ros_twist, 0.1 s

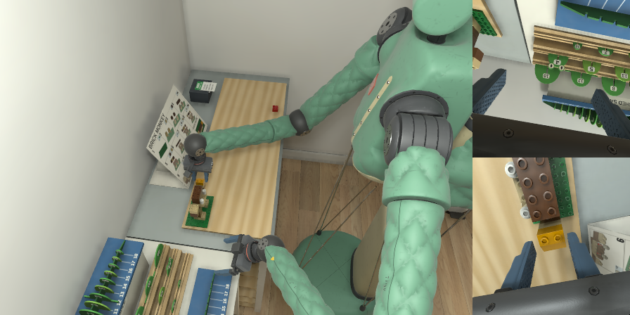R 718 70 927, 0 0 -100, 100 9 0, 42. L 533 393 951, 77 0 -64, 0 100 0, 110. Base. Camera 358 891 2112, 16 -62 -77, -97 -23 -1

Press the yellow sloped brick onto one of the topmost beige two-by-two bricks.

right_twist: {linear: {x: -0.076, y: 0.046, z: 0.185}, angular: {x: 0.00, y: 0.00, z: 0.00}}
right_gripper: {position: 0.082}
left_twist: {linear: {x: 0.000, y: 0.000, z: 0.000}, angular: {x: 0.00, y: 0.00, z: 0.00}}
left_gripper: {position: 0.110}
cmd_vel: {linear: {x: 0.000, y: 0.000}, angular: {z: 0.00}}
